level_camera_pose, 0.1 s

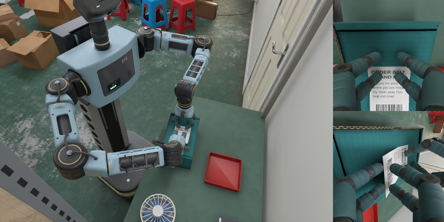R 64 778 499, 18 71 69, 18 -71 68, 9, tips 19 -15 130, 19 10 129, -19 8 129, -19 -13 130. L 91 798 607, 3 100 -1, 97 -3 -25, 21, tips 19 19 131, 19 -19 131, -19 -18 131, -19 18 131. Base. Camera 911, 1 76 65, 100 -1 0
R516694375518571569518429568009t500500500i500500500m500500500r500500500 L523700402503600499597497475021t500500500i500500500m500500500r500500500 B500500500

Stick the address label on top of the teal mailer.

R516695374517571568518429569023t500495501i500511502m500511502r500491501 L523701402502600499597498475024t500502501i500499500m500498500r500504501
